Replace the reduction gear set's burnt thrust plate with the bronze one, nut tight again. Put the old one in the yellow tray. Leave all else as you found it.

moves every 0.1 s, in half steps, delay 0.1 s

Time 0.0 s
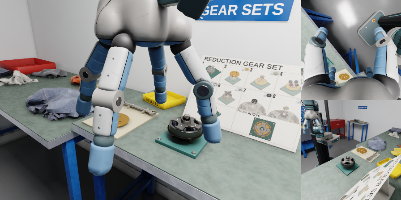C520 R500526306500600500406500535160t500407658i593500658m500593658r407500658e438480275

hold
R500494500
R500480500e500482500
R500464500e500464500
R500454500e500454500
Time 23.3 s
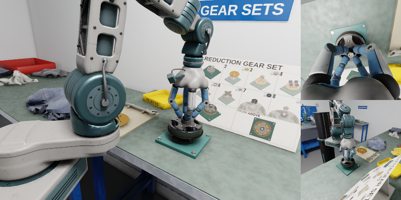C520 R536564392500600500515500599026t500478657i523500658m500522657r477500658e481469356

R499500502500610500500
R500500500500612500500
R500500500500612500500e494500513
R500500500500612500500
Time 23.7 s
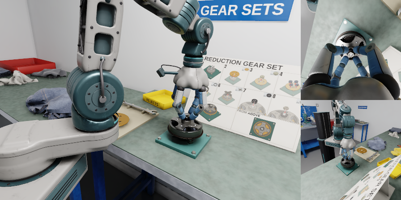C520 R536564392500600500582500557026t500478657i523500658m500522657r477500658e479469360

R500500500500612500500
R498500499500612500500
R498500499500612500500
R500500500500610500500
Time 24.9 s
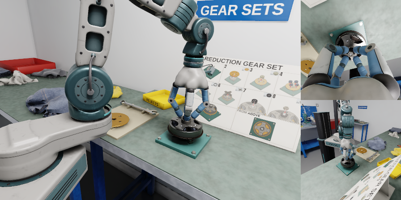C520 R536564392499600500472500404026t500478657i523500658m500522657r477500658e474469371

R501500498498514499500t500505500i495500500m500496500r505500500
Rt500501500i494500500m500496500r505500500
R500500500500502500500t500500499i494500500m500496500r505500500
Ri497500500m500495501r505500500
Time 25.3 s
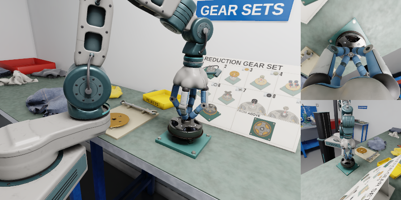C520 R536564392500600500453500411018t500482658i517500658m500518657r483500658e474469372

R500500500500476500500t500504498i496500497m500497498r504500497
R500500500500432500500t500508497i490500494m500492495r510500494
R500502500500400500500t500511495i484500491m500486491r515500491
R500500500500388500500i484500491
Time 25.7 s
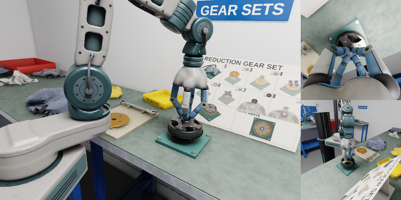C520 R536564392500600500473500404016t500482657i516500658m500517658r484500658e474469371

R500498500500386500500e509500475
R500498500500388500500
R500498500502388501500
R500498500500388500500
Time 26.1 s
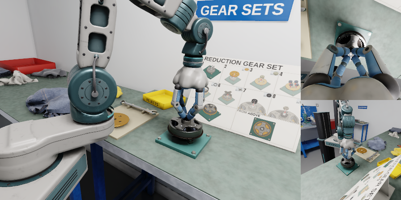C520 R536564392500600500552499415014t500483656i516500657m500516657r485500657e476469367

R500498500500386500500
R498498499500386500500
R498498499499388502500
R500498500499388502500
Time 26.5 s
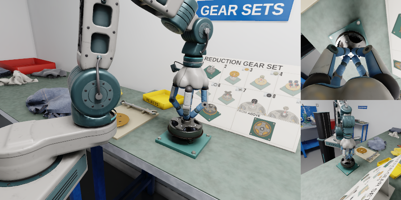C520 R536564392500600500598500481014t500483656i516500657m500516657r485500657e477469363

R500500500500388500500
R498498499500386500500
R498498499500386500500e512500477
R498500499500388500500
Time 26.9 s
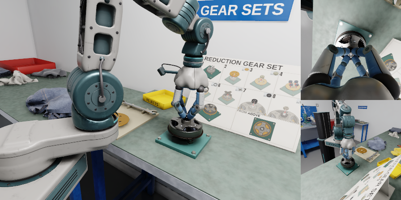C520 R536564393500600500581500559014t500483656i516500657m500517657r485500657e479469360

R498498499500388500500
R498498499500388500500
R500498500500386500500t500508497m500486492r515500492
R500498500500386500500
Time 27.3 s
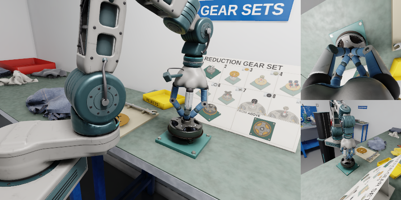C520 R536564393500600500511500599014t500483656i515500657m500516657r484500657e481469355

R498498499500388500500
R498498499500388500500
R500498500500388500500
R500498500500388500500
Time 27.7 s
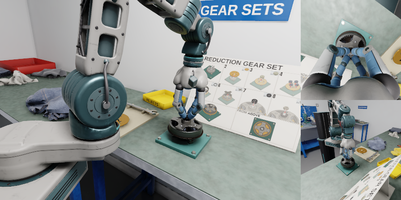C520 R536564393500600500434500576014t500483657i515500657m500516656r484500657e483469353

R501498498500386500500
R500498500500386500500
R500498500500412500500
R500500500500456500500
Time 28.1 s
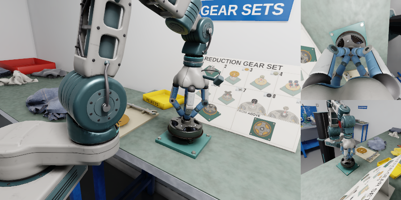C520 R536564393500600500400500503014t500483657i516500657m500516656r485500657e485470351

hold
hold
Rt500506497i488500494m500490495r511500494
R500498500500502500500t500502499i496500498m500496498r504500498
R500498500500504500500t500499500i501500500m500501500r499500500
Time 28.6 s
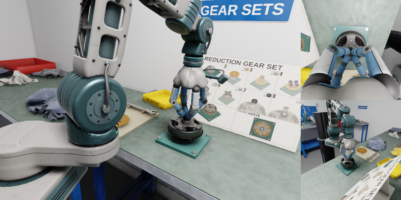C520 R536564393500600500401500483014t500483657i516500657m500516656r485500657e485470351

R500500500500510500500t500497500i503500500m500503500r497500500
R500500500500546500500t500496500i504500500m500504500r496500500
R500500500500588500500
R498500499500608500500i503500500r497500500e495498502
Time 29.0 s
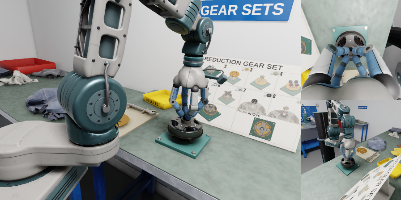C520 R536564392500600500400500498020t500480657i518500657m500519657r482500657e485470351

R498500499500612500500t500499500i503500500r497500500
R501500498500612500500i502500500
R500500500500612500500t500499500m500501500
R499500502500612500500
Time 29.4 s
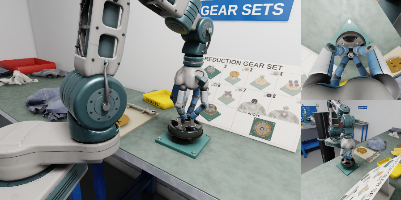C520 R536564392500600500429500571024t500478657i522500657m500521657r478500657e484469352

R500498500500612500500m500501501
R500500500500612500500
R500500500500612500500
R500500500500612500500
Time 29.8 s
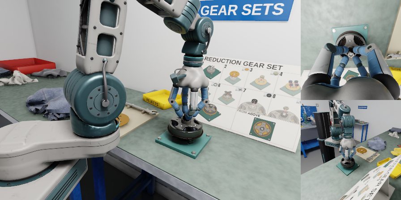C520 R536564392500600500504500600026t500477657i522500658m500522657r478500657e482469355

R500500500500612500500
R500500500500612500500
R500500500500612500500e494500513
R500500500500612500500
